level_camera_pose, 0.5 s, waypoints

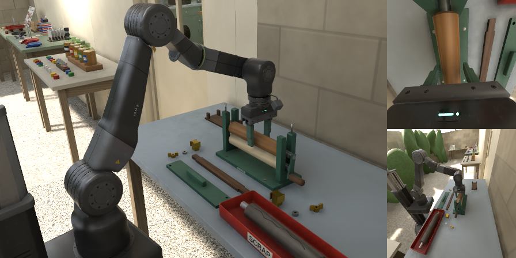R 182 512 1076, 0 100 0, -85 0 -53, 57. Base. Camera 619, -2 40 92, 100 6 0
R545628519500600500415500447057 B500500500

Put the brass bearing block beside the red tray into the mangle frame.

R546608516500600500409500460057
